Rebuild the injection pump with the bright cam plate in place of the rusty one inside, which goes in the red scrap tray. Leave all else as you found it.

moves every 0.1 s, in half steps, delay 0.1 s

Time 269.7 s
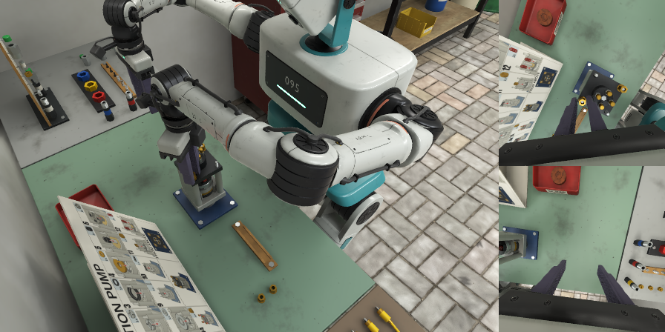C550 R424661449500600500439500579077e448608519 L465663381500600500519500598023e519592330

L500500500500384500500
L500500500500384500500
L500500500500384500500e507476511
L500500500502384500500
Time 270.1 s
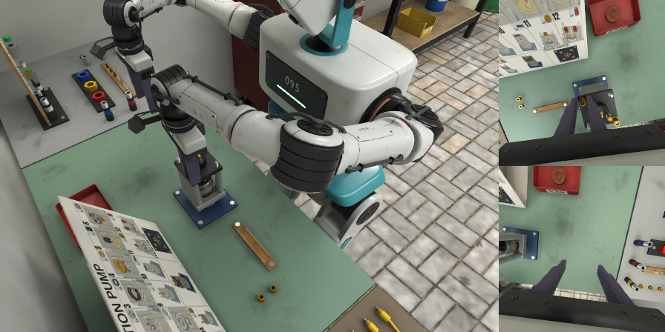C550 R424660449500600500439500579077e448607519 L464663381500600500437500578023e520587331

L500498502502384500500e508470515
L500500500500384500500
L500500500500414500500
L500500500500462500500
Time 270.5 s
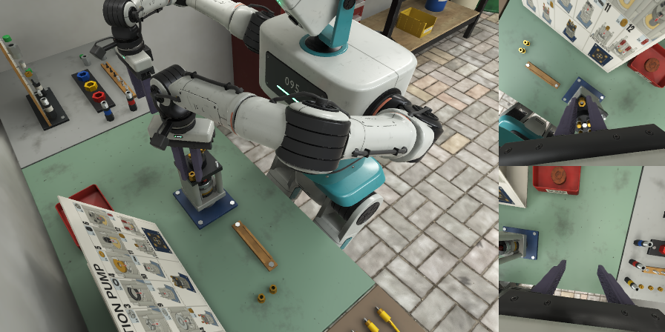C550 R424660449500600500439500579077e448608519 L464663381500600500400500501023e521581334

L500500498500492500500
L500500500
L500500500500500500477
hold
hold
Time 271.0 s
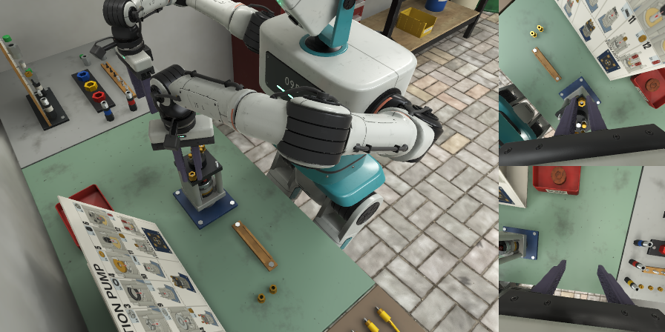C550 R424660449500600500439500579077e448608519 L464663381500600500401500484023e522580335

hold
hold
hold
hold
L500500500500530500500
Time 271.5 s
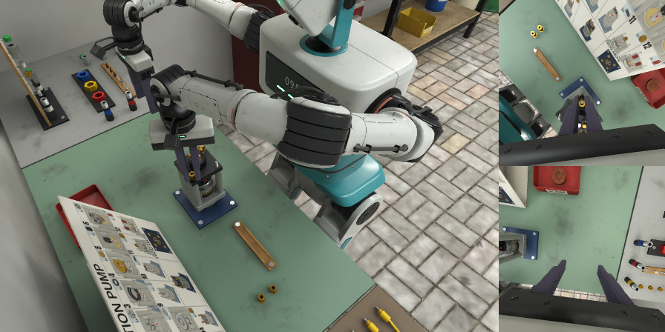C550 R424660449500600500439500579077e448608519 L465663381500600500401500484014e522580335

L500500500500578500500e495516489
L500500500500608500500
L500500500500614500500
L500500500500616500500e496524487
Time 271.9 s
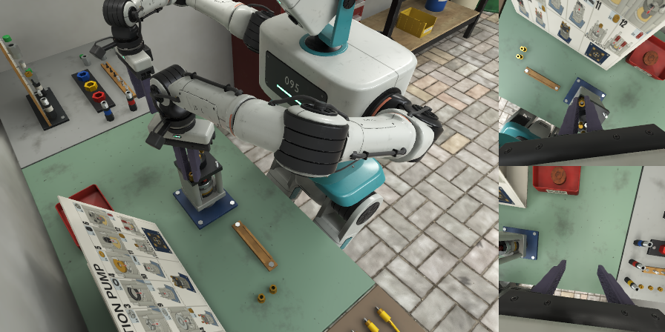C550 R424660449500600500439500579077e448607519 L464663381500600500405500532014e521584333

L502500500500616500500
L502500498500616500500
L502500498500616500500e497522490
L502500498500616500500
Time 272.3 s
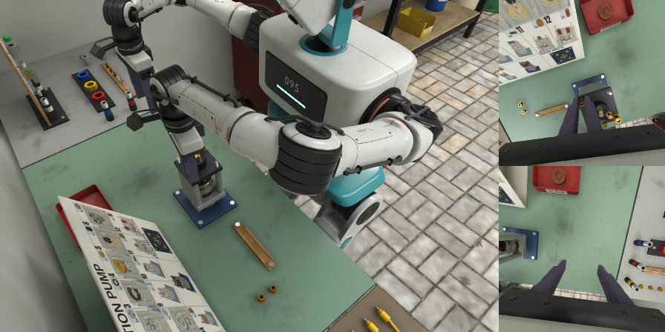C550 R424661449500600500439500579077e448607519 L464663382500600500463500593014e519590330

L502500498500616500500
L503500496500616500500e497518494
L503500496500616500500
L503500494500616500500
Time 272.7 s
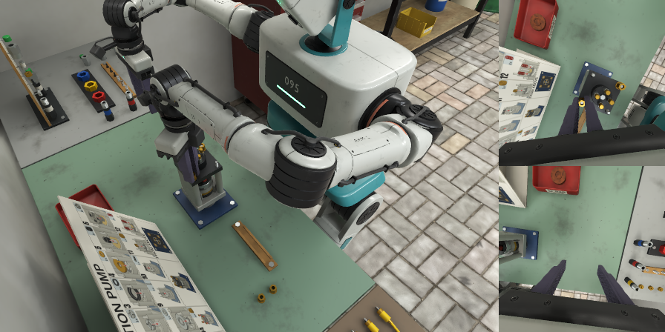C550 R424661449500600500439500579077e448608519 L464663382500600500548500588014e518594329

L503500494500616500500e499516494
L503500494498616500500
L501500494498616500500
L501500494498616500500e498512498
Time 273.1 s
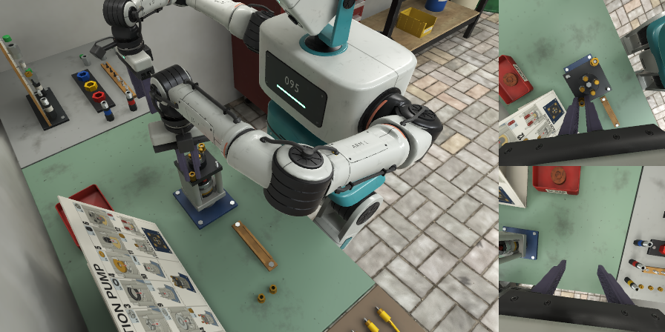C550 R424661449500600500439500579077e448608519 L464663382500600501598500520014e517598328

L501500494498616502500
L499500494500616502500
L499500494500616500500e498512498
L499500494500616500500
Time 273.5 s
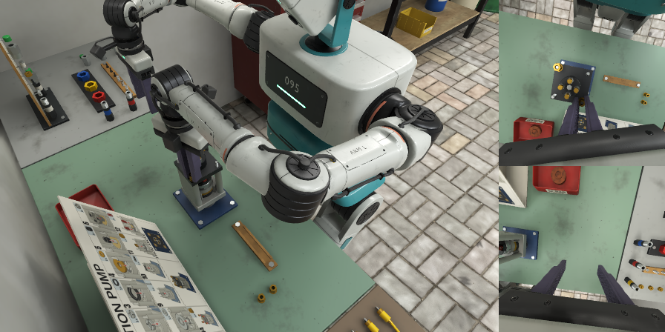C550 R424660449500600500439500579077e448608519 L465663382500600500578500437014e517602328

L497500494500616502500
L497500496500614502500e498508500
L497500496500614502500
L497500496500586502500
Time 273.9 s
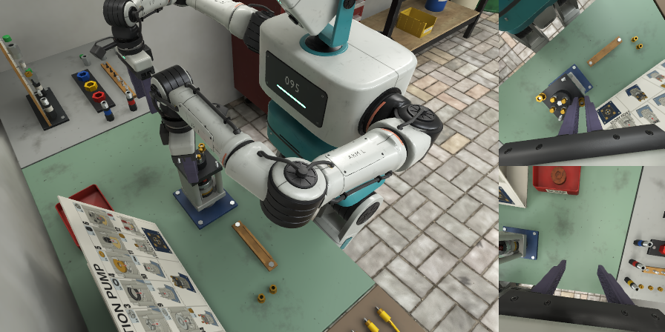C550 R424660449500600500439500579077e448607519 L465663382501600500502500400014e516605328

L496500497500540502500
hold
hold
L496500497500498502510
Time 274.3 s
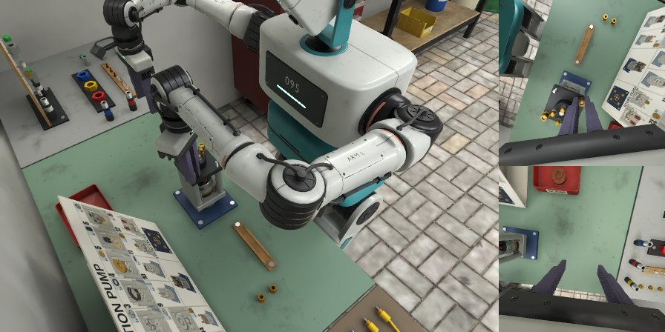C550 R424660449500600500439500579077e448608519 L465663382501600500463500407014e516606328

L496500497500498502509
hold
hold
hold
hold
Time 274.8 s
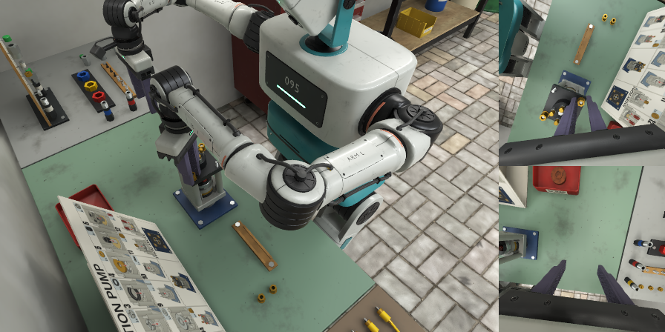C550 R424660449500600500439500579077e448608519 L464663381500600500464500407023e516606328

L500500500500488500500
L500500500500446500500
L500500500500406500500e502484502
L500500502500388500500
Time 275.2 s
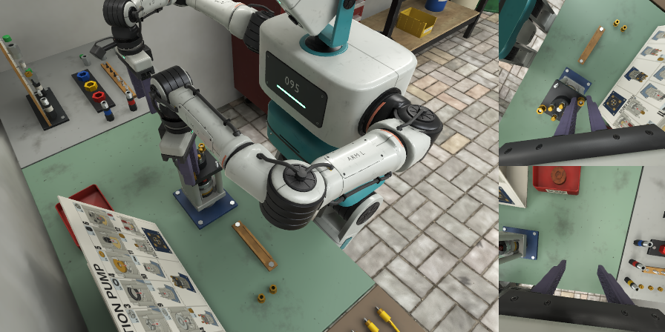C550 R424660449500600500439500579077e448608519 L464663381500600500490500400023e516606327

L502500500500384500500
L500500500500384500500e504488499
L500500500500384500500
L500500500500384500500
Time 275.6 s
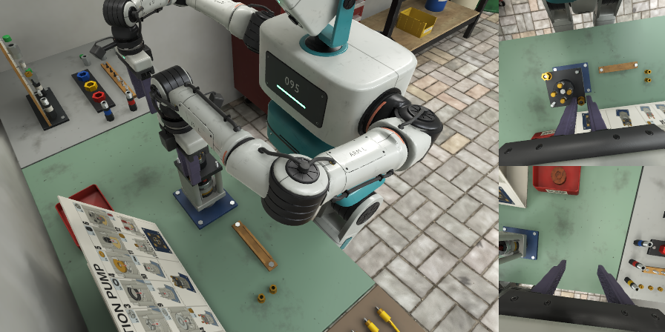C550 R424660449500600500439500579077e448608519 L464663381500600500569500428023e517603328

L500500500500384500500e504486501
L500498500500384500500
L500500500500384500500e504482503
L500500500500384500500
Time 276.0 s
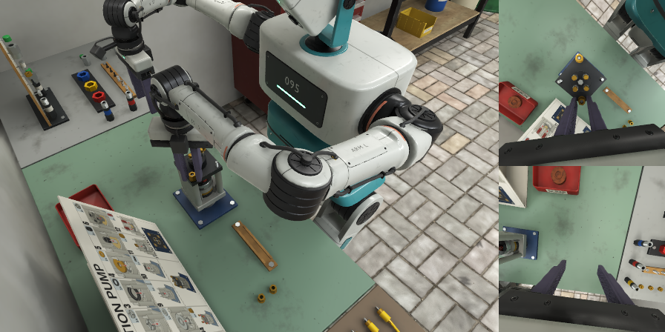C550 R424660449500600500439500579077e448608519 L464663381500600500600500507023e517600328

L500500500500384500500e506478503
L502500500500384500500
L500500500500384500500
L500500500502384500500e505480505
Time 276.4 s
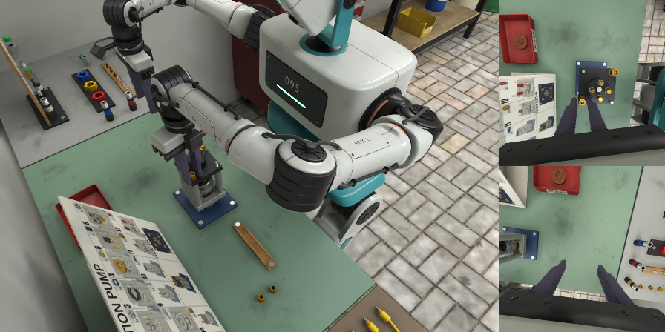C550 R424660449500600500439500579077e448607519 L465663381500600500559500581023e518595329

L500500500502382500500
L500498500500384500500
L500500500500384500500e503476508
L500500500500384500500
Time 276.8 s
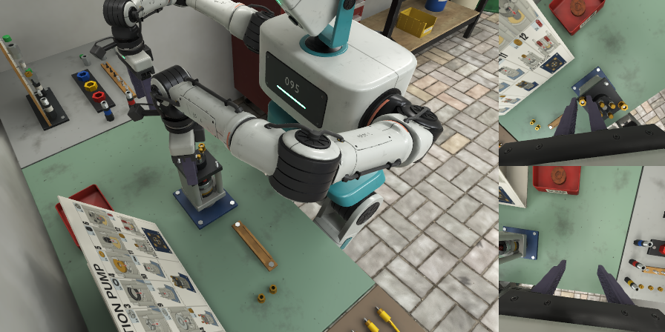C550 R424660449500600500439500579077e448608519 L464663381500600500476500597023e519591330

L500500502502384500500e507472511
L500500500500384500500
L500500500500384500500
L500500500502384500500e506474513
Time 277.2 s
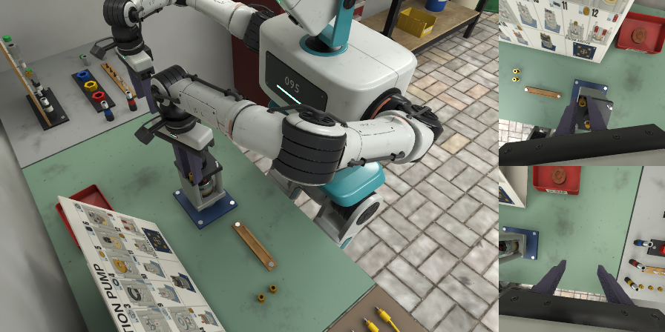C550 R424661449500600500439500579077e448608519 L464663381500600500410500544023e520585332

L500500500502394500500
L500498500500436500500
L500500500
hold
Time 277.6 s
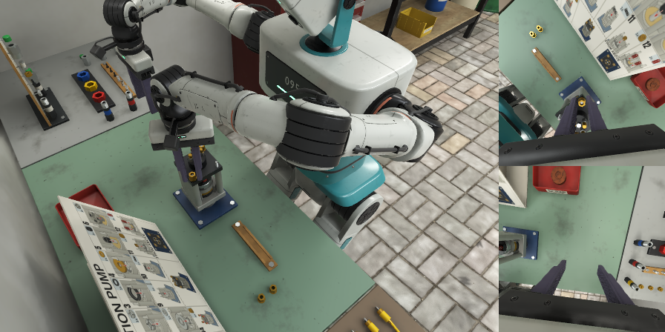C550 R424660449500600500439500579077e448608519 L464663381500600500401500484023e521581335

hold
L500500500500500500477
hold
hold
hold
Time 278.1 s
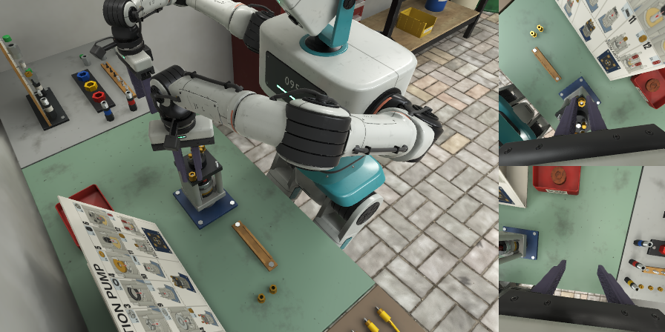C550 R424660449500600500439500579077e448608519 L464663381500600500401500484016e521581335

hold
hold
L500500500500512500500
L500500500500556500500
L500500500500598500500e496522487
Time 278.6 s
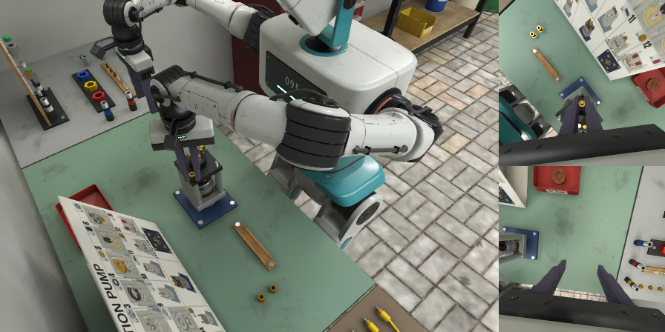C550 R424660449500600500439500579077e448608519 L465663381500600500401500487014e521581334

L500500500500616500500
L500500500500618500500e494526487
L502500500500620500500
L502500500500620500500e495522489
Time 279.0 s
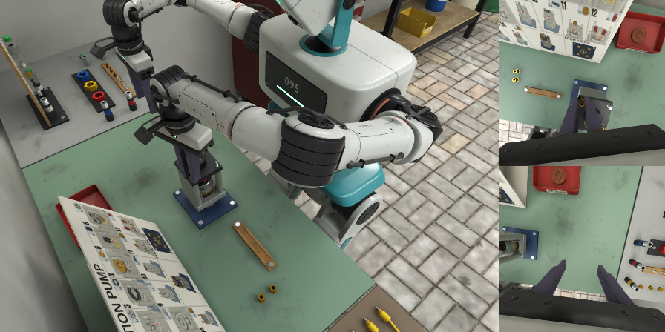C550 R424660449500600500439500579077e448608519 L464663381500600500422500563014e520587332

L502500498500620500500
L502500498500620500500
L502500498500618500500e497522492
L503500496500618500500
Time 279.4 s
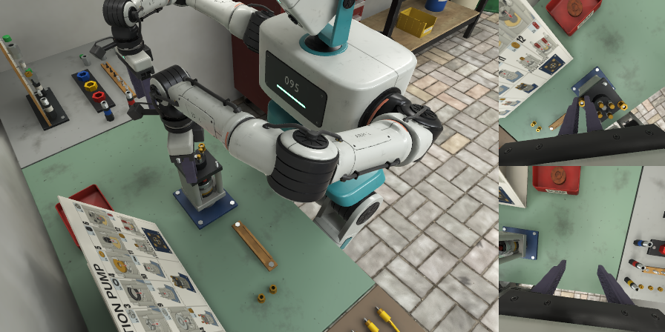C550 R424661449500600500439500579077e448607519 L464663382500600500501500600014e519593330

L503500496500620500500e499516494
L503500494500620500500
L503500494498620500500
L503500494498618500500e496516497
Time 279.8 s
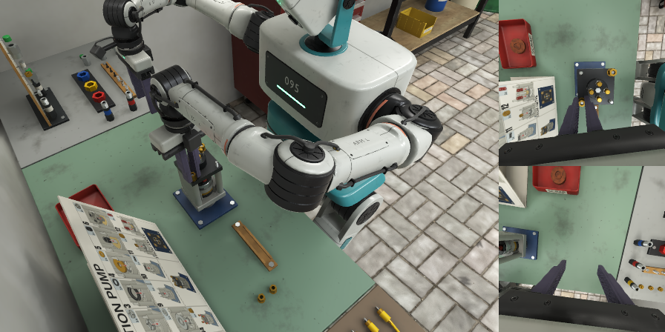C550 R424661449500600500439500579077e448608519 L464663382500600501579500562014e518597329

L501500494498618500500
L501500494498620500500
L501500494500620500500e498510498
L499500494500618502500
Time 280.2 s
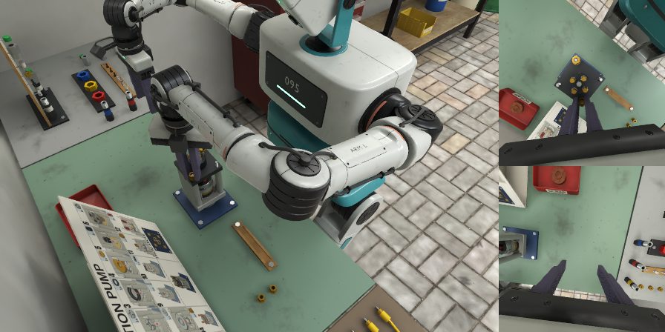C550 R424660449500600500439500579077e448608519 L465663382500600500597500477014e517601328

L499500494500618502500
L499500494500620502500
L497500494500620502500e498506500
L497500496498610502500
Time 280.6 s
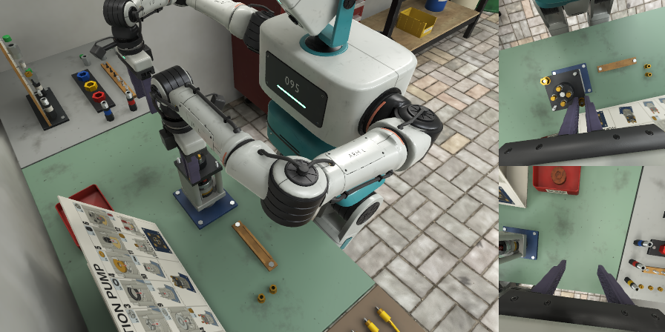C550 R424660449500600500439500579077e448608519 L465663382500600501544500410014e516604327

L499500496498568502500
L503500496500526500500
L503500496
hold
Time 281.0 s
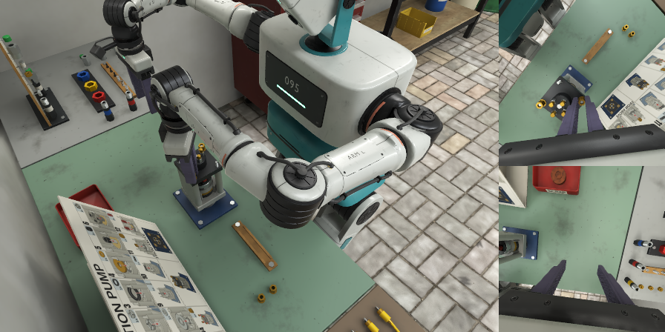C550 R424661449500600500439500579077e448607519 L464663382500600500493500400016e516605327

L500500500500500500500
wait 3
L500500498500500500510
L500500498500500500508
hold
L500500500
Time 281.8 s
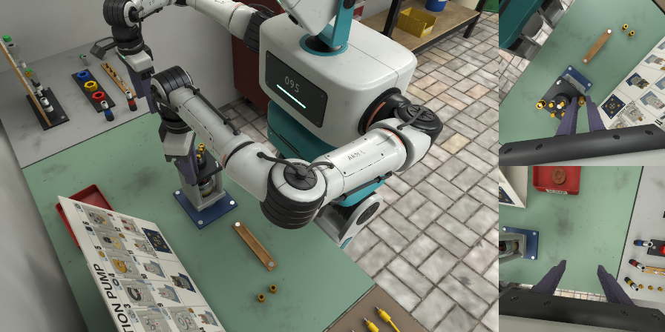C550 R424660449500600500439500579077e448607519 L464663382500600500493500400026e516605327

L500498502
L502480500500496500500
L503460496498490500500
L510458483498470500500
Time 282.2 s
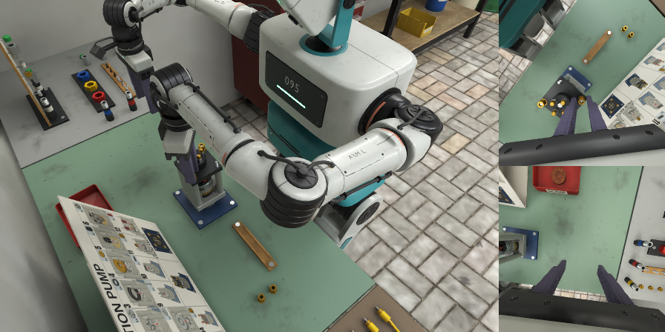C550 R424660449500600500439500579077e448607519 L465660381500600500495500400024e516604328

L522468469500446500500
L535488450502424500500e542488453
L545506435500408500500e554490444
L549520430500402498500e560500441
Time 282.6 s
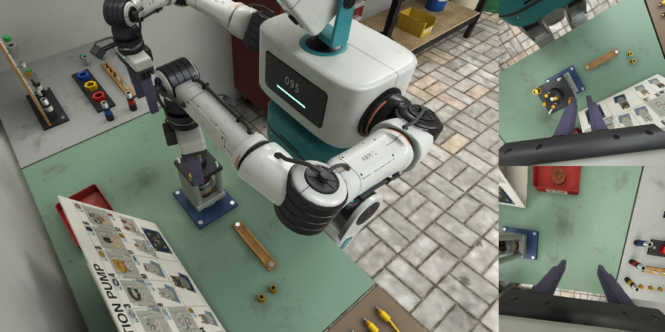C550 R424660449500600500439500579077e448607519 L470655373499600500539501408024e522600322

L547526432500400498500e562508444
L545532433500400498500e563506450
L545536433500400498500
L545538435500400500500
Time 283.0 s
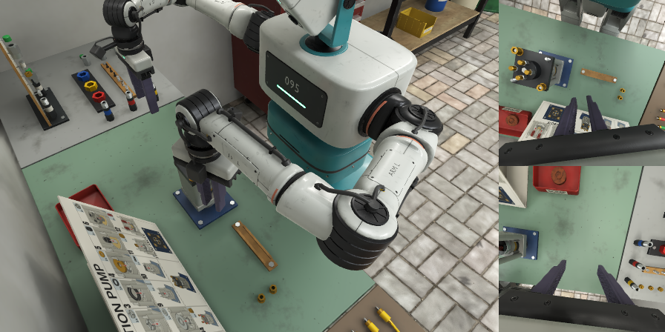C550 R424661449500600500439500579077e448608519 L481661358500600500591500460024e535601310

L545540435500400500500
L544542437500400498500
L544544437500400498500e566512472
L542546439500402498500
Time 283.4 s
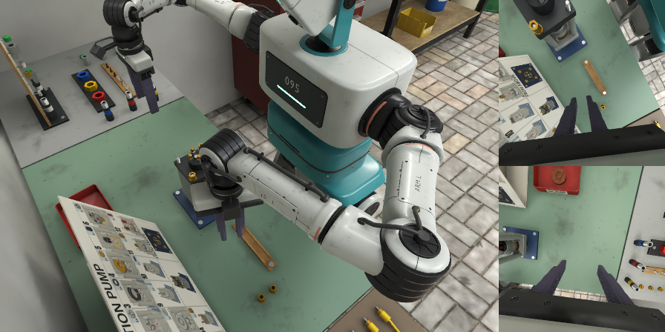C550 R424660449500600500439500579077e448608519 L490670344500600501594500533024e550605301

L540548441498402500500
L540552443498400498500
L539554445500400498500
L537560448500400500500e554522491
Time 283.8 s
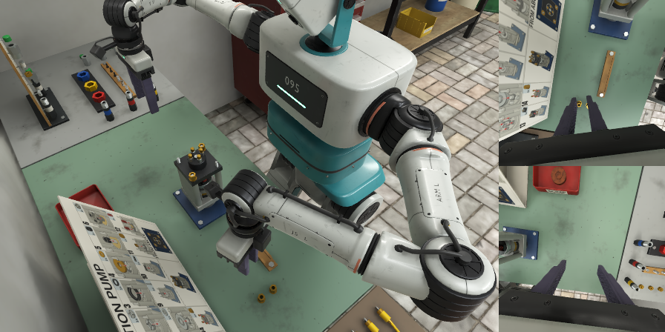C550 R424660449500600500439500579077e448608519 L499681331500600500546500589024e564609297

L532566454500404500500e545522494
L520562470500424500500e525524497
L510554485498450500500e508520499
L503532494498474500500
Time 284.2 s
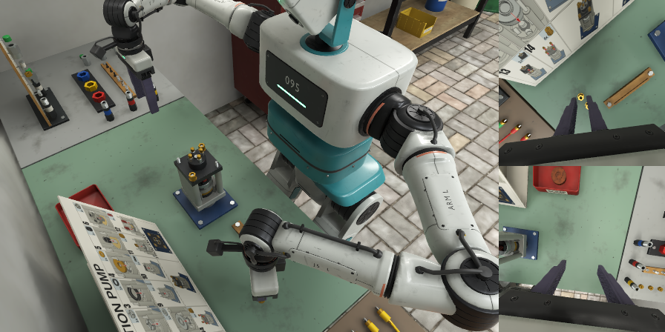C550 R424661449500600500439500579077e448607519 L505695323500600500485500599024e574615295

L500510498
hold
hold
L500508502500500500503
L502518502
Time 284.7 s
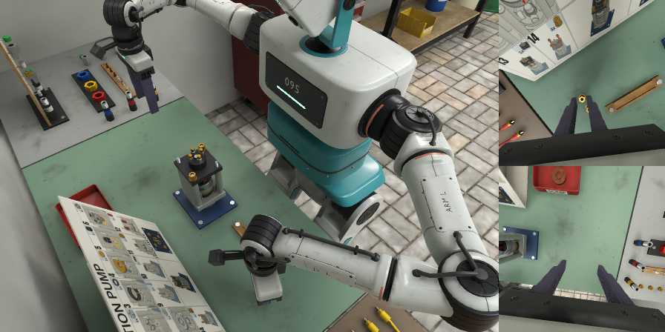C550 R424660449500600500439500579077e448608519 L505698323500600500478500598024e574616295

L502524500
L500522500
L500520500
L500518500
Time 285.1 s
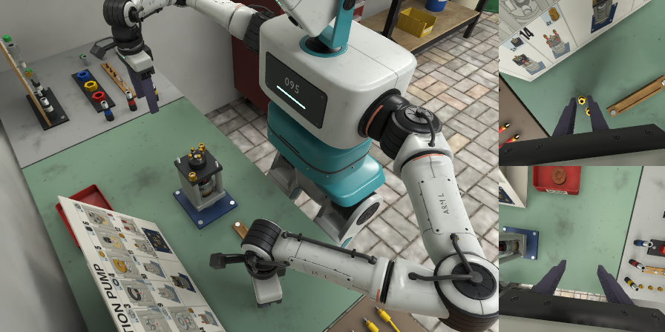C550 R424660449500600500439500579077e448608519 L506702323500600500478500598027e573618295

hold
L500502500
hold
hold
L500500500500500500473
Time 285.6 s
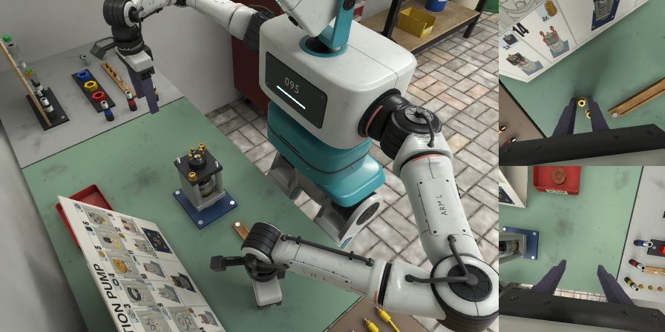C550 R424660449500600500439500579077e448608519 L506704323500600500478500598027e573619295

hold
hold
hold
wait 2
L500486502500498500500
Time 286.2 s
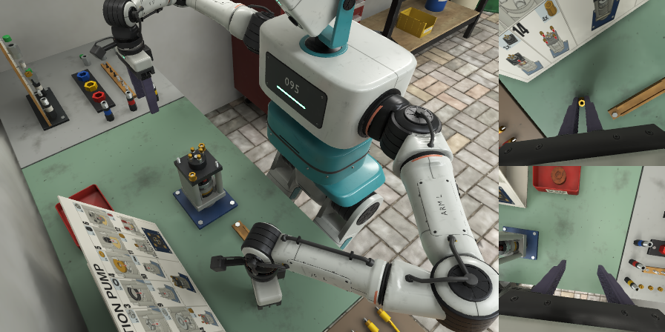C550 R424660449500600500439500579077e448608519 L506704323500600500478500598014e573619295

L497460504500494500500
L486432518500482500500
L471412541500466500500e465460504
L458406559500458500500e440452510
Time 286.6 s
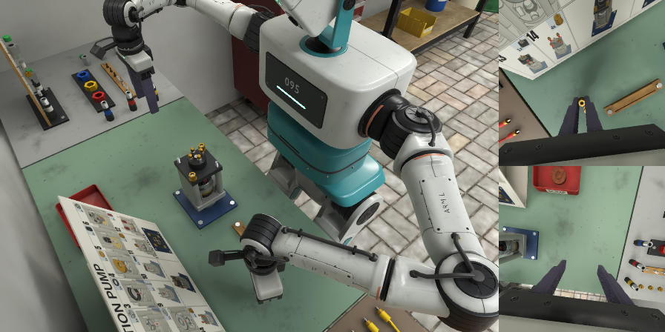C550 R424660449500600500439500579077e448608519 L504696325500600500471500596014e573617295

L450408572500456500500
L446414578502456498500
L441418581502454500500
L441426585500454500500
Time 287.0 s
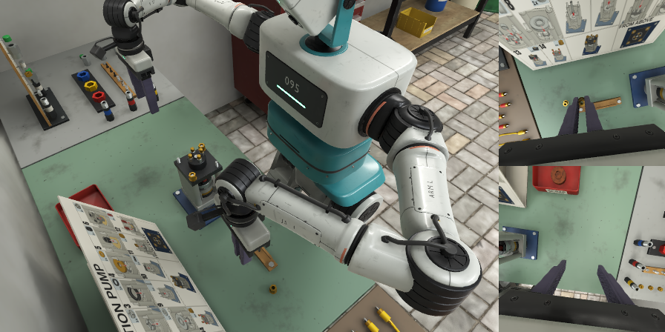C550 R424661449500600500439500579077e448608519 L494676339500600500442500582014e557606299

L438430587500454500500e412448553
L436432588502454500500e417448562
L436436590502456502500e422452571
L433442594500456502500e425456579
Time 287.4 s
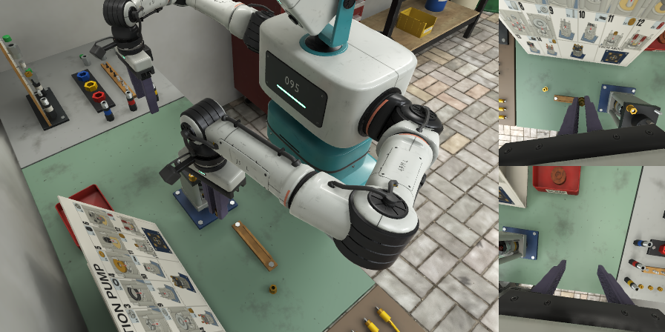C550 R424660449500600500439500579077e448607519 L480660358501600500418501557014e538596310

L431448596500454502500e428462587
L429458598502454502500e431470594
L429472600502456502500e436480601
L436494588500460502500
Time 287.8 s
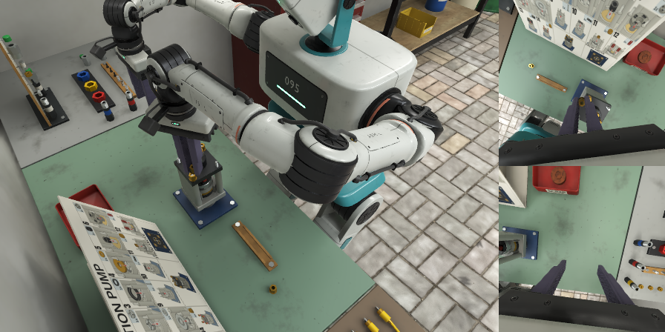C550 R424660449500600500439500579077e448607519 L466649379501600500403501526014e521587330

L449524570500466502500
L466546544502472502500
L483558520502480502500
L493548505502490502500
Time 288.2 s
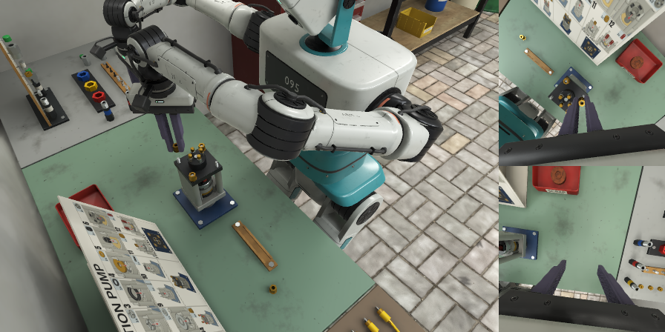C550 R424661449500600500439500579077e448607519 L455652395501600500400501500014e511589346

L500524500500496502500
hold
hold
hold
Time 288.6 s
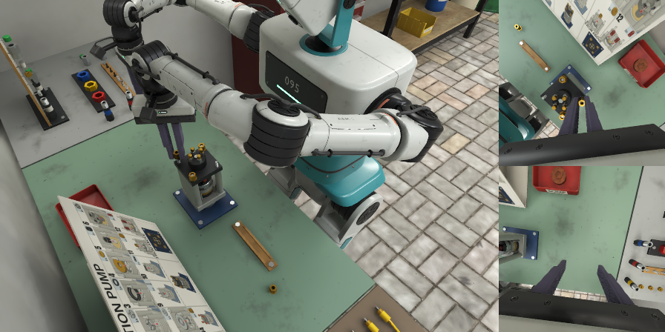C550 R424660449500600500439500579077e448607519 L454659396500600500400500494014e510591346

hold
L500502498
L500504498
L500508498
L500510500
L500512500
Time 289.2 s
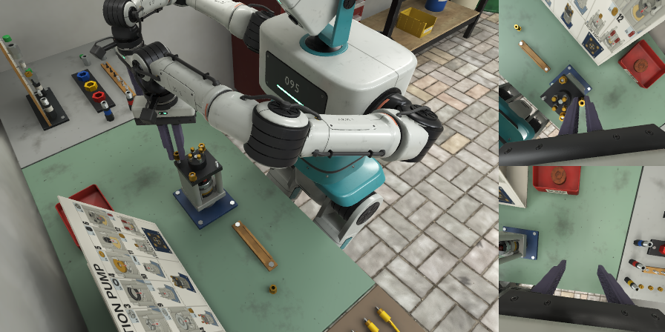C550 R424660449500600500439500579077e448607519 L454659395500600500400500495014e510592345

L500512500
L500512498
L500508500
hold
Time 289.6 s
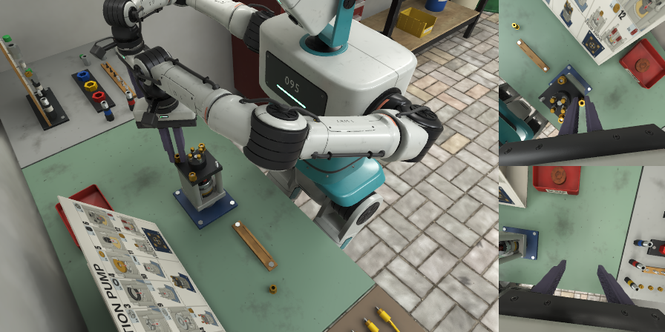C550 R424660449500600500439500579077e448607519 L454662395500600500400500495014e510593345

hold
L500504498500548500500e500502498
L500504498500598500500
L500504498500616500500
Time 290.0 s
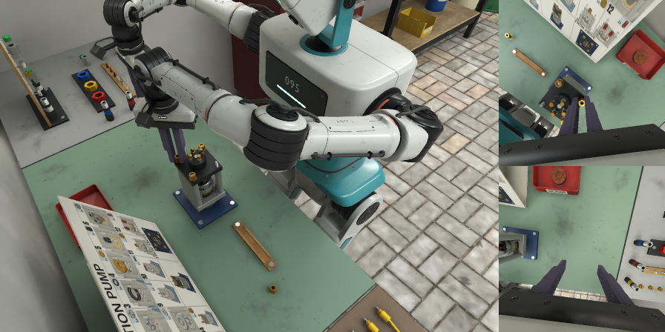C550 R424661449500600500439500579077e448607519 L454662395500600500402500519014e510593345

L500504498500616500500e494516497
L500504498498618500500
L500504498498618500500
L500504498500618500500
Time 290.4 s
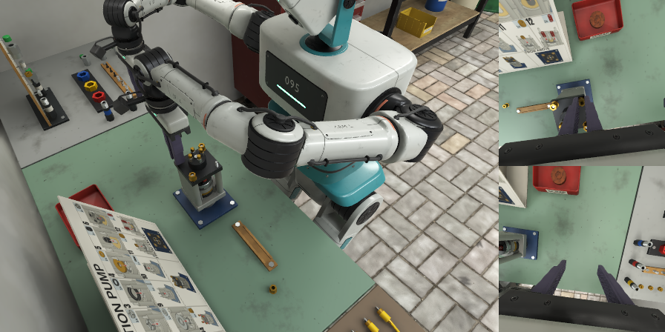C550 R424660449500600500439500579077e448607519 L454662396500600500451500587014e509597344

L501504496500618500500e499512496
L501504496500616500500
L501504496498616500500
L501504496498618500500e498512498
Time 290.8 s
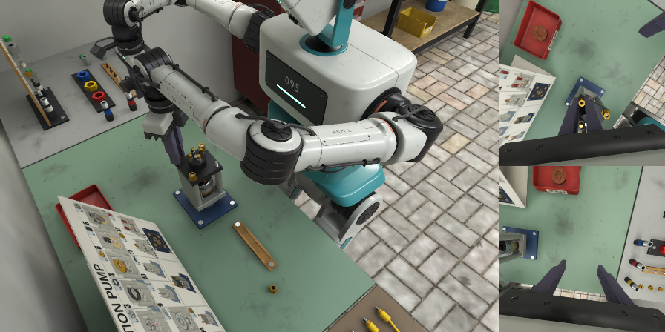C550 R424661449500600500439500579077e448608519 L454662396500600500535500594014e508600344

L501504496500618500500
L501504496500618500500
L501504494500618500500e501508496
L501504494500618500500
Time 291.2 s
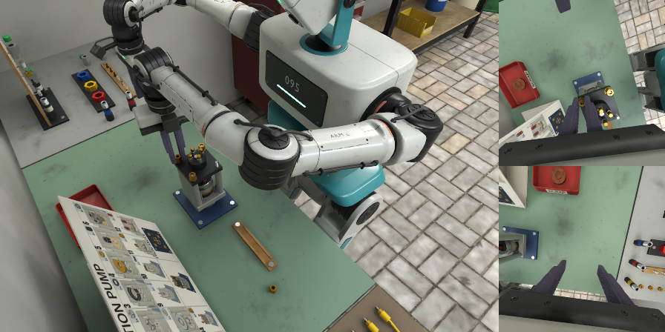C550 R424660449500600500439500579077e448607519 L454662396500600500594500533014e507603344

L501504494500616502500
L499504494500616502500
L499504494498618500500e498506502
L499504494498618500500
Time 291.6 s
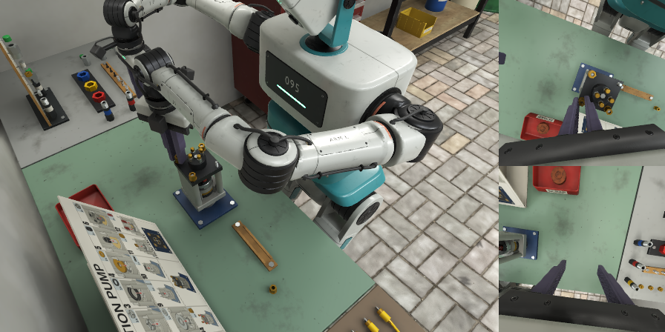C550 R424660449500600500439500579077e448607519 L454662396500600501586500449014e507605343

L499504496500618500500
L499504496500616502500e501506496
L499504496500616502500
L499504496500618500500
